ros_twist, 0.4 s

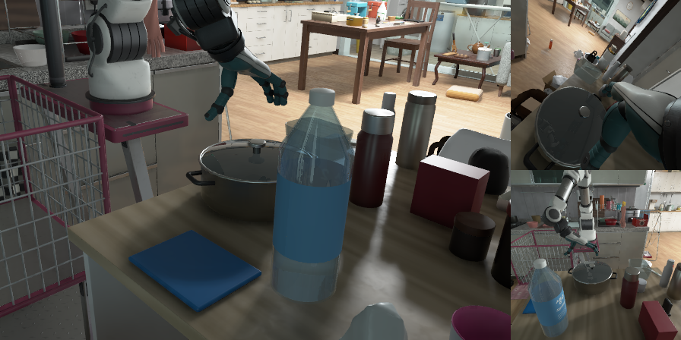R 244 -577 197, 1 1 -100, 100 0 1, 96, tips 15 -37 106, 21 130 107, 4 130 108, -13 130 105. Camera -367 -1180 452, 68 62 -39, 69 -72 4

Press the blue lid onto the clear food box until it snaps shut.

twist: {linear: {x: -0.217, y: -0.102, z: -0.030}, angular: {x: 0.00, y: 0.00, z: 0.00}}
gripper: {position: 0.096}
thumb: {thumb_x: 0.000, thumb_y: 0.000, thumb_z: 0.000}
index: {index_x: 0.000, index_y: 0.000, index_z: 0.000}
middle: {middle_x: 0.000, middle_y: 0.000, middle_z: 0.000}
ring: {ring_x: 0.000, ring_y: 0.000, ring_z: 0.000}
